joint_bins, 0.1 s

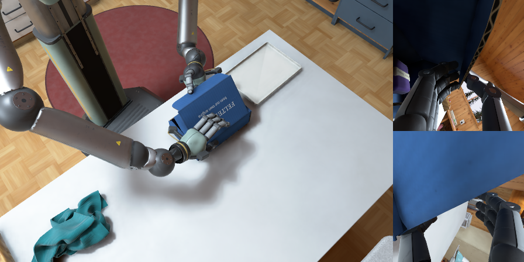R joints 69 30 -113 61 3 39 55, 663 -51 920, 16 89 -43, -9 44 89, 70, tips 0 -45 145, 23 42 147, 0 42 146, -23 43 146. L joints 32 26 -101 66 68 34 -129, 531 -5 965, 54 -75 37, -44 12 89, 4, tips 0 16 146, 23 -9 147, 0 -6 145, -23 -4 145. Torso joints 857. Base. Camera 941 -458 1841, -32 36 -88, 79 61 -4

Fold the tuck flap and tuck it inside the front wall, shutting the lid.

128 128 128 128 128 128 128 143 128 128 128 128 128 128 128 128 128 128 128 128 130 132 125 139 123 117 125 7 128 130 128 128 126 128 128 125 128 128 126 129 128 128 128 128
